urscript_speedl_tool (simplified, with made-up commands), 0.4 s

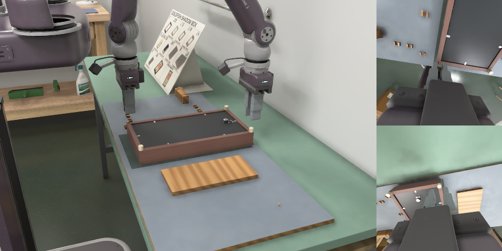R 179 412 929, 0 100 0, 33 0 -94, 22. L -171 421 984, 0 100 0, 33 -1 -94, 12. Base. Camera 524, 0 44 90, 100 0 0

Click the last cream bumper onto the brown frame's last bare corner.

right: speedl(in_tool([0.000, 0.000, 0.000, 0.00, 0.00, 0.00]), a=5)
right: rq_move(195)
left: speedl(in_tool([-0.010, -0.004, 0.034, 0.00, 0.03, -0.01]), a=5)
left: rq_move(238)
set_base([0.000, 0.000, 0.000])
